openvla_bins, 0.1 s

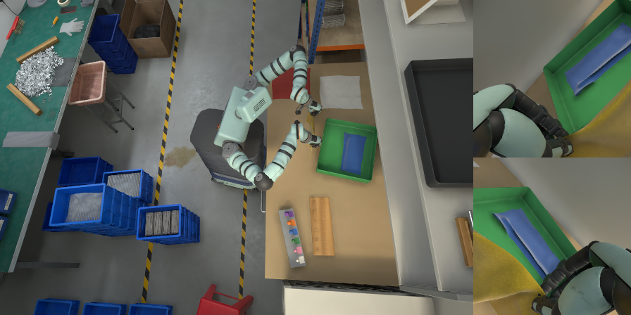R 410 -69 1481, 12 36 93, 99 4 -15, 0, tips 15 30 103, 18 42 103, 3 37 105. L 431 -241 1543, 13 36 93, -99 -4 15, 0, tips 15 -30 104, 18 -41 105, 4 -34 104. Base. Camera 1592, -13 -36 -92

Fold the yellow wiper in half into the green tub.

127 126 128 128 129 128 0 128 128 128 128 128 128 128 128 128 127 127 128 128 129 128 0 128 128 128 128 128 128 128 128 128 128 128 128
